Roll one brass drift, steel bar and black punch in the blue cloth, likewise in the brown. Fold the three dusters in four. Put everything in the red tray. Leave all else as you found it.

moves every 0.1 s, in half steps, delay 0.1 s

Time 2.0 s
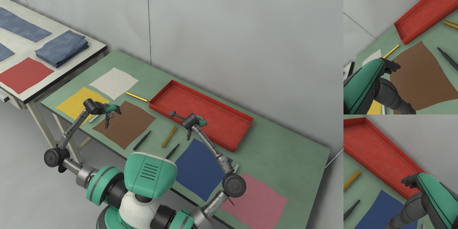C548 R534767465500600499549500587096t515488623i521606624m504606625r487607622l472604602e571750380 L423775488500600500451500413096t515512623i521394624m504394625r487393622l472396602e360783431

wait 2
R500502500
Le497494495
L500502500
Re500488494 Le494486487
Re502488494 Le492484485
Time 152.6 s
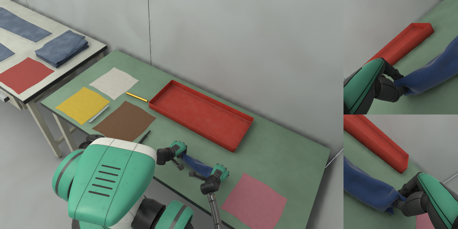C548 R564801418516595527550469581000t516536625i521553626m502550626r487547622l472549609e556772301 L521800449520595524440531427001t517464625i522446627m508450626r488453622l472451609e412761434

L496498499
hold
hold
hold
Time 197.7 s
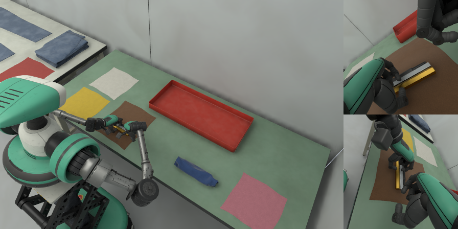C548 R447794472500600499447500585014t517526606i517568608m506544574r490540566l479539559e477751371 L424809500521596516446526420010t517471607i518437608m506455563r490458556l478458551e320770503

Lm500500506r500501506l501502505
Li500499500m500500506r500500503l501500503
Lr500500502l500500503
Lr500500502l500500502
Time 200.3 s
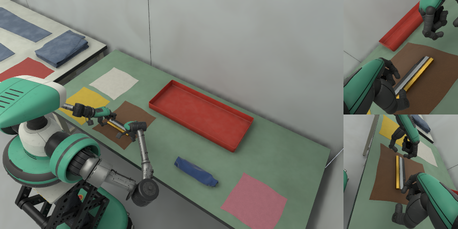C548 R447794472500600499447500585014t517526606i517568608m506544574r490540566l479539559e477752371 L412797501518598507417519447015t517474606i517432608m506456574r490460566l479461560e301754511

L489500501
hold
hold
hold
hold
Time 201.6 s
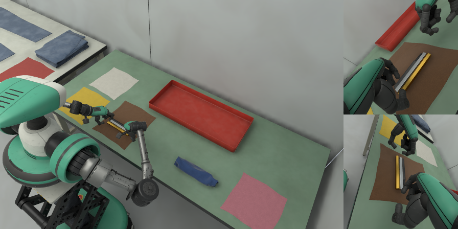C548 R447794472500600499447500585014t517526606i517568608m506544574r490540566l479539559e477752371 L409797501517598505414517453016t517474607i517432608m506456574r490460566l479461560e297751512

Lt500530515i499471512
Lt498529506i501477504
Lt498518500i501488500
Li500494499
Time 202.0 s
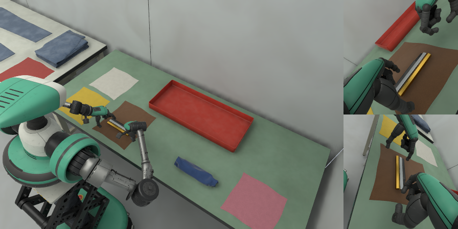C548 R447794472500600499447500585014t517526606i517568608m506544574r490540566l479539559e477752371 L409797501517598505414517453060t517504624i515401625m506456574r490460566l479461560e297751512

Lt499503499
hold
hold
Rt501497505i499505506
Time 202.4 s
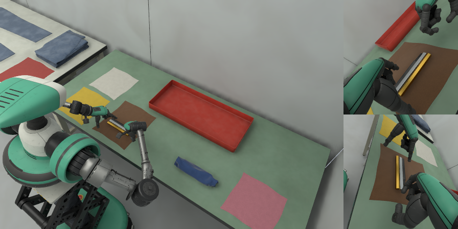C548 R447794472500600499447500585014t517526606i517568608m506544574r490540566l479539559e477752371 L409797501517598505414517453071t515512623i515395624m506456574r490460566l479461560e297751512

Rt501487515i498517515
Rt499473517i498530515
Rt500469511i499527508
Rt499476502i501515501
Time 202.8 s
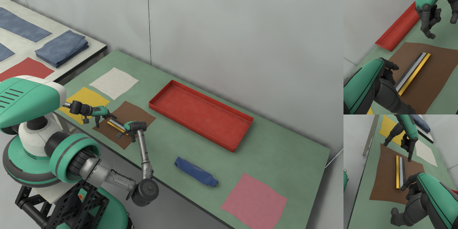C548 R447794472500600499447500585039t518512621i515587624m506544574r490540566l479539559e477752371 L409797501517598505414517453072t515512623i515395624m506456574r490460566l479461560e297751512

Rt498488499i501507499
hold
hold
hold
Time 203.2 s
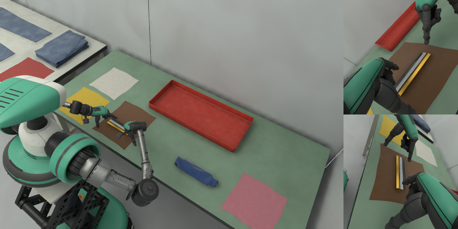C548 R447794472500600499447500585071t516488623i515604624m506544574r490540566l479539559e477752371 L409797501517598505414517453072t515512623i515395624m506456574r490460566l479461560e297751512

R498500499501498498500t500507502i500492502 L498500499500502500500t500490502i500503501
R496500499503496499500t500513502i500486502 L494500500502506501500t500484502i500509502
R492500497503496497500t500514501i500485501 L490498499504512501500t500484501i500511501
R491500497503494497500i500489500 L488498498506516502500t500488500i500512500
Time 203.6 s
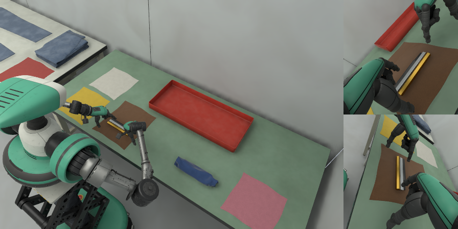C548 R446794472500600501445500584057t515496625i515594626m506544574r490540566l479539559e477752370 L408797501517598505412517455056t515500625i515402626m506456574r490460566l479461560e297751512

R489500496503492497500i500490500 L484500499506520502500t500489500i500511500
R489500496506490496500i500489500 L482500498506524502500t500487500i500512500
R487502496506490496500t500487498i500490500 L482500498508526503500t500486500i500512500
R487504496506492496500i500489499 L482498498508526503500t500489500i500511500
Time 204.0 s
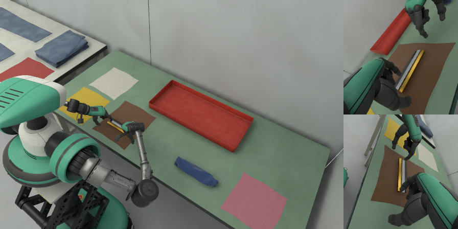C548 R444794471503600504441499580043t516503625i515579626m506544574r490540566l479539559e477751370 L405797501516598507406518470033t515484625i515417626m506456574r490460566l479461560e292747511

R487504496504492495500t500506500i500497499 L482500498508526503500t500493500i500512500
R487504496506490496500t500525500i501488498m500500498r500500498l500500498 L482500498508526503500t500498499i500505499
R484504497506490496500t500502499i500497500m500500501r499500500l500500501 L482502496507526504500t501485496i502517496m500500497r500500498l500499498
R486506497506490496500t499497499i499498501m500500501r500500501l500500501 L484500497507526504500t500501500i500501500m499500500r500500501l501500500e489474502
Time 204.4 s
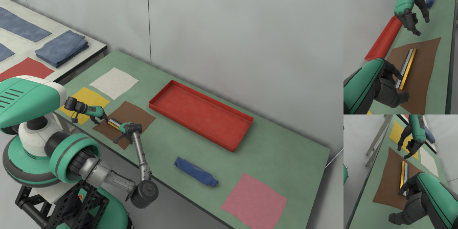C548 R442795470506600508435498576030t515511625i516568624m506544573r490540565l479539558e477751369 L401797501516598510402517488018t515475624i515430625m506456574r490460566l479461560e288742511

R486506497506490496500t500499499i499501501r500500501 L484500497508526503500t501490498i501511498m500500499r500500499l501500499e491474501
R487506496506490496500t500511499 L487500496508526503500t500506502i499495502m500500502r500500501l500500501
R485506495506492496500t500512500 L485502495508526503500t500495499i500505499m501500500r500500499l500500499
R484506497506492496500t500514500 L487500496508526503500t499506501i499494501m500500501r500500501l500500501
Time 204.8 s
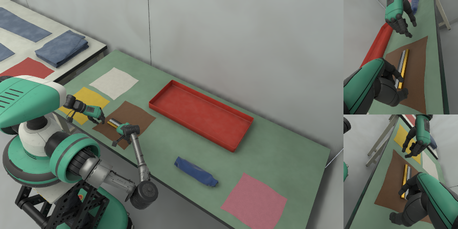C548 R439796470509599512430497572029t515512624i515569626m506543574r490540566l479539560e476752368 L398797500515598512401514507009t516470624i516436625m506456574r490460565l479461559e286737511

R486508497504492495500t500505500i500495499 L487502496507526504500
R486510497506492496500t501517497i502481495m500500498r500500498l500500498 L487506494509528505500i499495501
R487514496506492496500t500501500i500501500m499500500r499500500l501500500 L488510492509528503500
R487516496506492496500t500502501m500500501r500500501 L488514492509528503500
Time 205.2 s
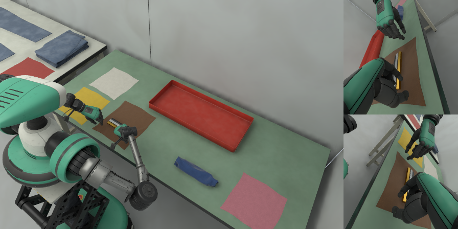C548 R436798469511598517426497568009t516526623i516557623m506543573r490540565l479539559e476752367 L396798499515598515404511527015t515474624i515432625m506456574r490460566l479461560e284735511

R487518496505492497500m500500501r500500501l500500501 L489516494509526503500
R486520497505492497500 L489520494509526505500
R488520498503494497500t500501500 L491518495507524504500
R490516499503494497500 L494516494506520502500
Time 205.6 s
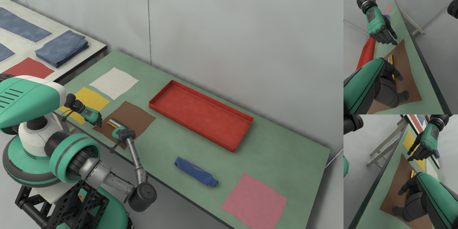C548 R433802469512597521423496563016t515525625i515568625m506544574r490540566l479539560e475753366 L393802498516597519411506545016t515474624i515432625m506456574r490460566l479461560e285735511

R492512497 L495512496506516502500
R494508498503498499500 L495508496504510501500
L496504499502506501500
hold
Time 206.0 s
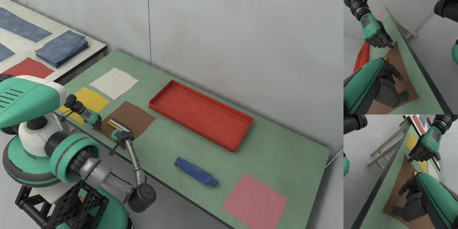C548 R432804469513597523421496561016t515525625i515568625m506544574r490540566l479539560e474754366 L392804497517596520416503553016t515474624i515432625m506456574r490460566l479461560e285735512

R500500500 L500500500
hold
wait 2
R500504500 L500502500
R500508500 L500508500
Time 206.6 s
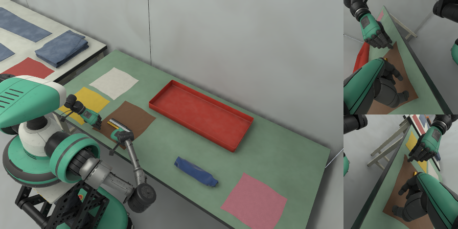C548 R432804469513596523421496561016t515525625i515568625m506544574r490540566l479539560e474754366 L392804497517597520416503554016t515474624i515432625m506456574r490460566l479461560e285735512

R500514500 L501514503
R500516500 L501516503
R500518500 L501518503
R500516500 L501518503
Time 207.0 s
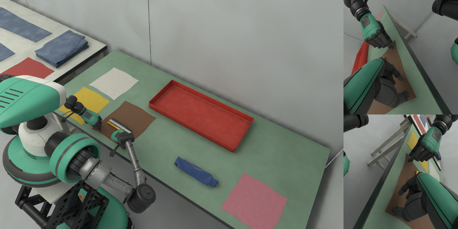C548 R432807469513597523421496562016t515525625i515568625m506544574r490540566l479539560e474755366 L393807498517597520416503554016t515474624i515432625m506456574r490460566l479461560e286736512

R500514500 L501514503
R500512500 L502510501
L501512503
Lt501500501
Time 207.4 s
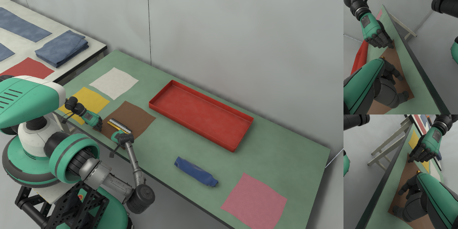C548 R432809468514596523421497561016t513525624i515568625m506544574r490540566l479539560e473756366 L393809498517596521416503554016t514475624i515432625m506456574r490460566l479461560e287737512

L501510504i500501500
Rt503500500 Lt502496500i501505499m500500499r500500499l500500499
Rt503503500i500498500 Lt502489497i501511497m500500497r500500497l500500497
R501510504t502505500i500496500 L504510501t503477493i503522493
R498510506t502504500i500496500 L507510498t505467486i505529486m500500497r500500497l501500497
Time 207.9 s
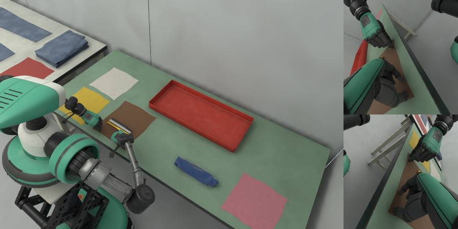C548 R432809468514596523421497562015t513525624i515568625m506544574r490540566l479539560e473756366 L393809498516596521416503554010t514472623i516437624m506456573r490460565l479461559e287737512

R496510507t502505500i500496500 L508506496t505472487i505524487m500500497r500500497
R494510506i500495500 L507502498i504520489m500500497r500500497l501499498
R494508506t502505500 L507500498t505477489i504520489m500500497r500500497l500499498
R494508506t503506500i500495500 L507500498i504521489m500500497r500500497l500500498
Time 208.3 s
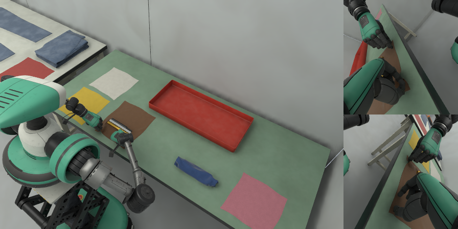C548 R431809469514596523421497562011t512527624i515562625m506543574r490540566l479539560e473757367 L394810497517596520416503554000t514458620i518450620m507456569r490460561l479460555e288738513

R494508504t503506500i500496500 L508500496t506475488i505522488m500500497l500500498
R494508504t503506500i500496500 L506502496t506474487i505523487m500500497r500499498l500499498
Rt503507500i500496500 Lt506473486i505524486m500500497l500499498
Rt503507500i500496501 L502502501m500499498r499499498
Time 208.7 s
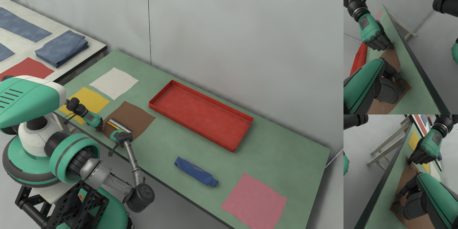C548 R430809470514596523421497561005t512530625i516556625m506543574r490540566l479539560e472758368 L395809496517596520416503554000t512457620i517450621m507456565r490460558l479460553e289738513

Rt503508499i500496500 Lt507472486i505524486m500499498r499499499l500499499
Rt503508499i501495499 Li505525485
Ri501494499 Lt504503504i498493504m500501511r500501509l501502508
Rt502505500 Lt504501504i498494504
